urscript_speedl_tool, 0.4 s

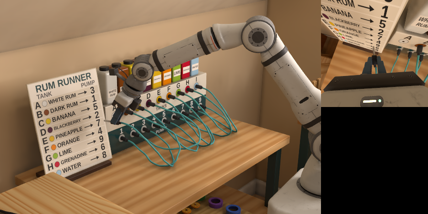R -155 609 1558, -45 87 21, 38 -3 92, 14. Base. Camera 799, 0 34 94, 100 1 0

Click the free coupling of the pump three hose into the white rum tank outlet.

speedl(in_tool([-0.006, 0.178, 0.026, -0.30, -0.01, 0.64]), a=5)
rq_move(255)
set_base([0.000, 0.000, 0.000])
